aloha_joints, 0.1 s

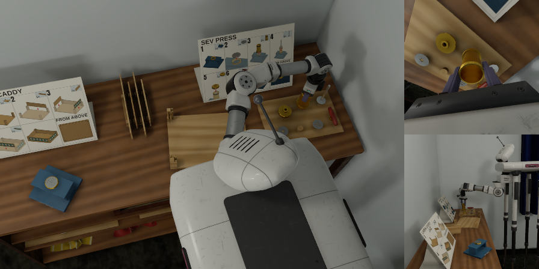R joints 19 99 105 72 76 78 -134, 614 -500 110, -1 0 -100, 72 -70 0, 49. Torso joints 670. Base. Camera -166 280 1714, 40 -16 -90, -30 -95 4
[0.325, 1.731, 1.841, 1.252, 1.322, 1.367, -2.331, 0.44, 0.670, 0.000, 0.000, 0.000]

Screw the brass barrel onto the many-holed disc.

[0.192, 1.807, 1.811, 1.414, 1.286, 1.374, -2.473, 0.34, 0.670, 0.000, 0.000, 0.000]
